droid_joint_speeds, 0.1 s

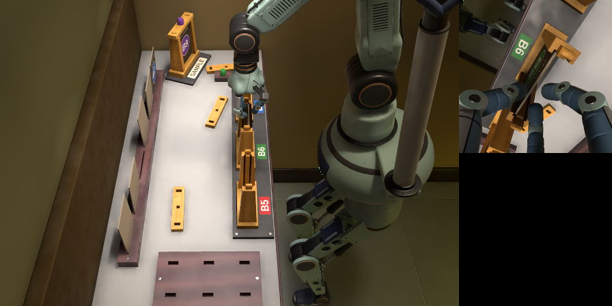R joints 1 -4 133 0 46 0, 291 -6 185, -5 0 -100, 100 -1 -5, 19, tips 0 -19 147, 14 8 146, -14 9 147. Torso joints 269. Base. Camera 336 952 1095, 0 -66 -75, -100 0 -1

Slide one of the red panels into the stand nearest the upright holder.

[0.08, 0.37, -0.54, -0.01, 0.17, 0.47, 0.85, 0.000, 0.000, 0.000, 0.000, 0.000, 0.000, 0.000, 0.000, 0.000, 0.000, 0.000, 0.000, 0.00]
